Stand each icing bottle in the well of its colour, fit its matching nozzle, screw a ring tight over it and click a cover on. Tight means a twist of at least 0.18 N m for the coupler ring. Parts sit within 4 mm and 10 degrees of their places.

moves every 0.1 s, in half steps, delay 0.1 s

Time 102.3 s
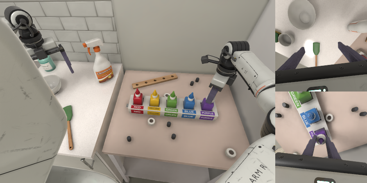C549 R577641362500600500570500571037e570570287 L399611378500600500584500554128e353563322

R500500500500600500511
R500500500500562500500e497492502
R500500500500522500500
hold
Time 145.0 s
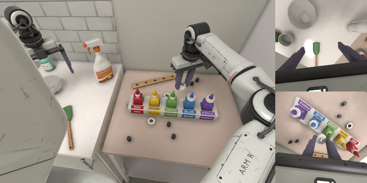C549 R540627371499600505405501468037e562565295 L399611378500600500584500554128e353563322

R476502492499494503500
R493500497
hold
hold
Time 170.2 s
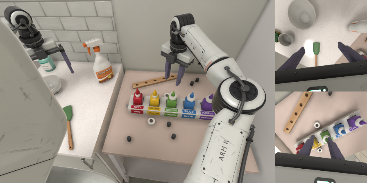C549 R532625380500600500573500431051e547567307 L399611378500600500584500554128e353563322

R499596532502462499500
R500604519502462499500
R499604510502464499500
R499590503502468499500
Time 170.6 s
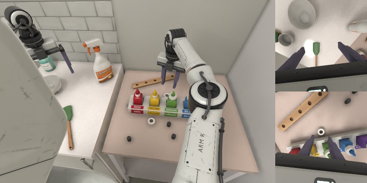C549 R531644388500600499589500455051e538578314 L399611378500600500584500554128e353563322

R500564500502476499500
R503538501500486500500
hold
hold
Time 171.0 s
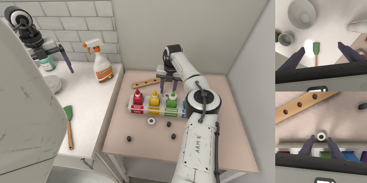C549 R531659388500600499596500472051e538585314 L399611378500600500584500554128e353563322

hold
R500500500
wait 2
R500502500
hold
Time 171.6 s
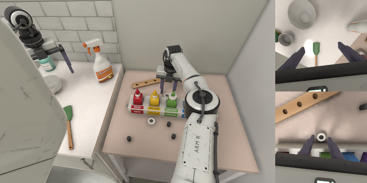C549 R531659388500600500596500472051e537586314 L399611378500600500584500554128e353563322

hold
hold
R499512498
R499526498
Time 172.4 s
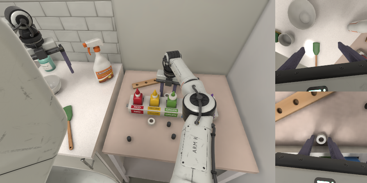C549 R531667388500600499596500472051e537589314 L399611378500600500584500554128e353563322

hold
R500500500500500500472
hold
hold
hold
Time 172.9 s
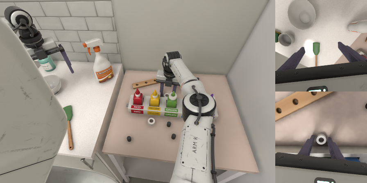C549 R531667388500600499596500472048e537589314 L399611378500600500584500554128e353563322

hold
hold
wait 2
R500484500500498500500
R500464500500494500500
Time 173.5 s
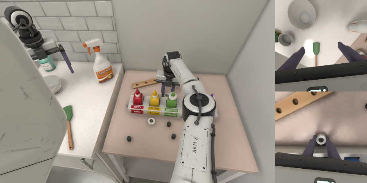C549 R531666388500600499596500472036e537589314 L399611378500600500584500554128e353563322

R500438500500488500500
R498418501500484500500
R500408500500484500500
R499408498500484500500
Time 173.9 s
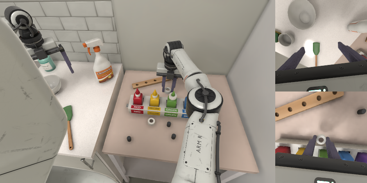C549 R531651389500600500598500482036e538583314 L399611378500600500584500554128e353563322

R493410493500482500500
R483414485500482500500
R465432470500482500500
R445454454498482501500
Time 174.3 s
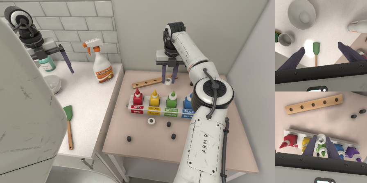C549 R528632386500600501600500495036e540573312 L399612378500600500584500554128e353563322

R436476443498482501500e536476478
R436492443498482501500
R448502455498486501500
R465502470498492501500
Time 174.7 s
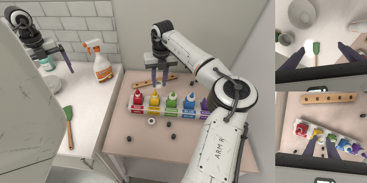C549 R515628374501600501600499509036e547568307 L399611378500600500584500554128e353563322

R482502486
R495500496
hold
hold
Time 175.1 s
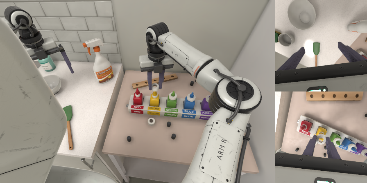C549 R512628372500600500599500511036e548568307 L399612378500600500584500554128e353563322

R500506500
R500510500
R500518500
R500524500
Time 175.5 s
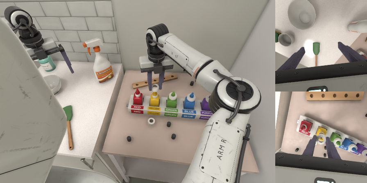C549 R512629372500600500599500511036e548568307 L399611378500600500584500554128e353563322

R500526500
R500526500
R501526502
R501526502
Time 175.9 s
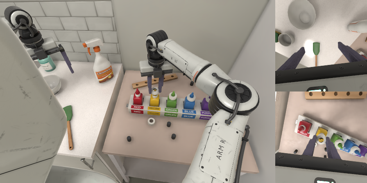C549 R511635372500600500599500511036e549571307 L399611378500600500584500554128e353563322

R500524500
R500522500
R500514500
R500514500500506500500
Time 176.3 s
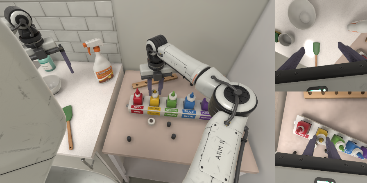C549 R512639372501600500599499511036e549573307 L399611378500600500584500554128e353563322

R500514500499544503500
R500514500499584503500
R499516498498602501500
R500506500500606500500e499490498
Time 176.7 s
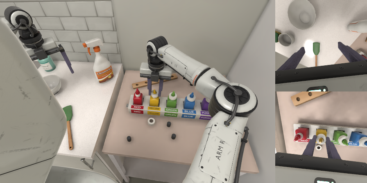C549 R512640372500600500595500469036e550573307 L399612378500600500584500554128e353563322

R500506500500606500500
R500506500500606500500
R500506500500606500500
R500506500498606501500
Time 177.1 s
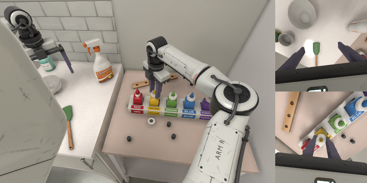C549 R512640372500600500544500410036e549571307 L399611378500600500584500554128e353563322

R500506500498606501500
R500506500500604500500
R500506500500604500500e499490498
R500506500500606500500
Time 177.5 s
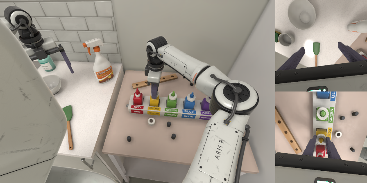C549 R512640372500600500466500406036e549571307 L399611378500600500584500554128e353563322

R500506500500606500500
R500506500500606500500
R500506500500606500500
R500506500500606500500
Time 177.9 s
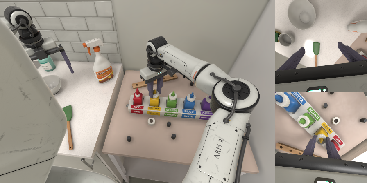C549 R512640372500600500409500459036e549569307 L399611378500600500584500554128e353563322

R500506500500606500500e498486497
R500506500500606500500
R500506500500606500500
R500506500500606500500
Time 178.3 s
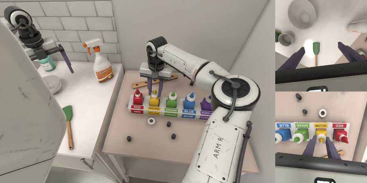C549 R512640372500600500407500538036e548566306 L399611378500600500584500554128e353563322

R500506500500606500500
R500506500500604500500
R500506500500604500500
R500506500500606500500
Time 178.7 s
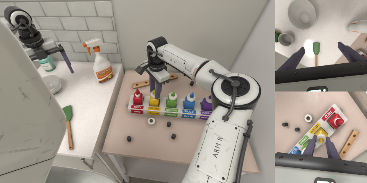C549 R512640372500600500463500593036e548565306 L399611378500600500584500554128e353563322

R500506500500606500500
R500506500500606500500e493484500
R500506500500606500500
R500506500500598500512
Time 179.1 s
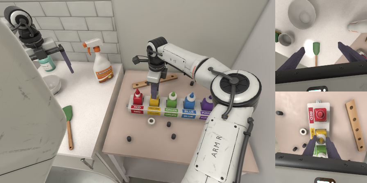C549 R512640372500600500541500591036e547562306 L399611378500600500584500554128e353563322

R500506500500560500500
R500506500500522500500
hold
hold
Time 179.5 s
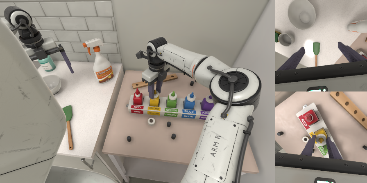C549 R512641372500600500572500570048e546561306 L399611378500600500584500554128e353563322

hold
R500496500500492500500
R500498500500454500500
R500500500500412500500
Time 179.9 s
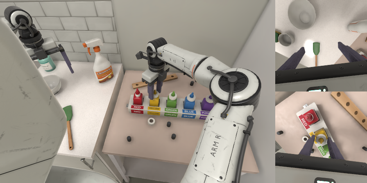C549 R512641372500600500567500575048e546561306 L399611378500600500584500554128e353563322

R500500500500394500500
R500500500500392500500
R500500500500392500500
R500500500500392500500
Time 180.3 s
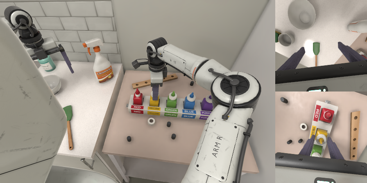C549 R512641372500600500494500600048e547564306 L399611378500600500584500554128e353563322

R500502500500392500500
R500500500500392500500e502504499
R500500500500392500500
R498500501501392502500
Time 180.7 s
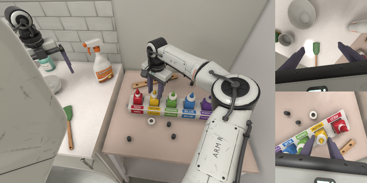C549 R512641372500600500422500563048e548566306 L399612378500600500584500554128e353563322

R500502500501392502500
R500500500500392500500
R500500500500392500500
R500500500500392500500
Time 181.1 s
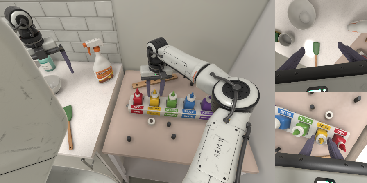C549 R512641372500600500401500485048e549568307 L399611378500600500584500554128e353563322

R500500500500392500500
R500500500500392500500e500502500
R500500500500392500500
R500500500500392500500
